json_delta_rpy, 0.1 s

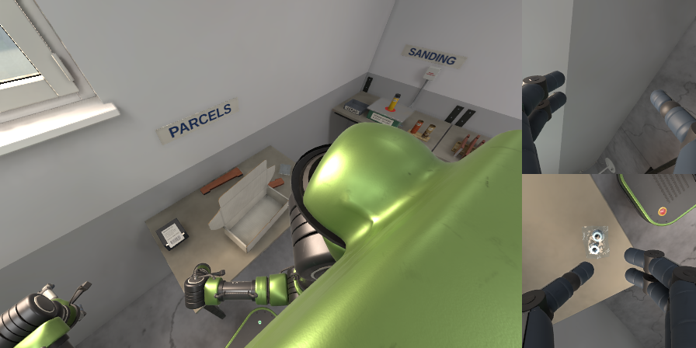R 379 -66 906, 0 0 -100, -81 58 0, 31, tips 0 -24 145, 12 24 147, -12 24 147. L 612 254 1141, 76 14 -63, -62 -12 -78, 87, tips 0 52 146, 12 -52 147, -12 -52 147. Base. Head -50 48. Camera 83 -60 1838, 42 -51 -75, -77 -64 0

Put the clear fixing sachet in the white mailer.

{"right": {"position": {"x": 1.5, "y": -0.1, "z": -14.1}, "rotation": {"roll": 0.0, "pitch": 0.0, "yaw": -0.6}, "grip": 0.20, "thumb": {"thumb_x": 0.0, "thumb_y": -1.8, "thumb_z": 1.0}, "index": {"index_x": 0.0, "index_y": 0.6, "index_z": 1.0}, "middle": {"middle_x": 0.0, "middle_y": 0.6, "middle_z": 1.0}}, "left": {"grip": 0.70}}
